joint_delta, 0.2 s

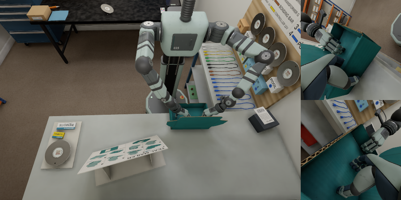R joints 99 7 31 91 -6 -1 -93, 467 21 874, 16 0 -99, 5 100 1, 62, tips 11 3 104, 16 78 105, 3 76 105, -11 77 102. L joints 94 48 49 97 18 -13 -133, 474 190 883, 21 5 -98, -2 100 5, 9, tips 13 -28 104, 17 -49 105, 4 -49 105, -11 -51 101. Torso joints 832. Base. Camera 909 -198 1874, -50 0 -86, 0 100 0

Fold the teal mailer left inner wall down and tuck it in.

R486498494489500496494499t502501501i502498501m500500500r500500500 L506481495499519518511501t500500499i500498500m500497500r500497500 T499 B500500500
